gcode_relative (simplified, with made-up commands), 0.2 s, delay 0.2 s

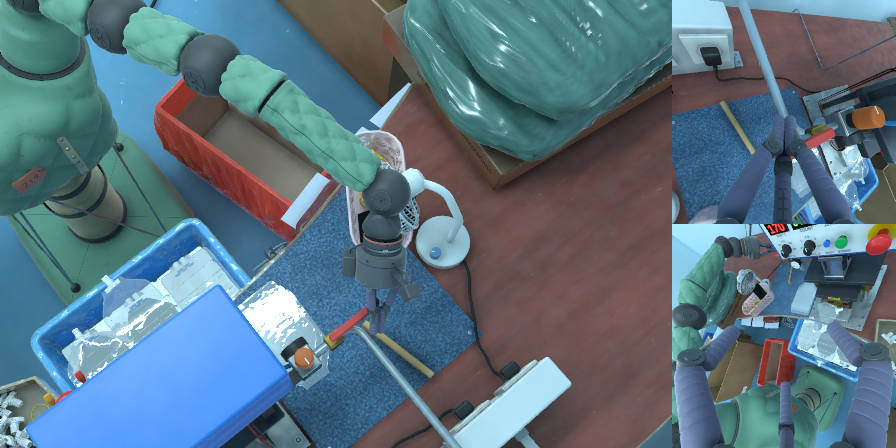R 433 -129 1247, 48 62 -61, 74 -67 -10, 102. L 852 285 991, 55 -50 -67, 5 -78 62, 2. Camera 1016 63 2283, -26 21 -94, 62 78 0

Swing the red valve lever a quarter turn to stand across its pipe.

T1 G91 G1 X-0.3 Y-0.2 Z0.1
T2 G91 G1 X0.0 Y-0.1 Z0.0 A0.0 B0.0 C0.0 S0.4
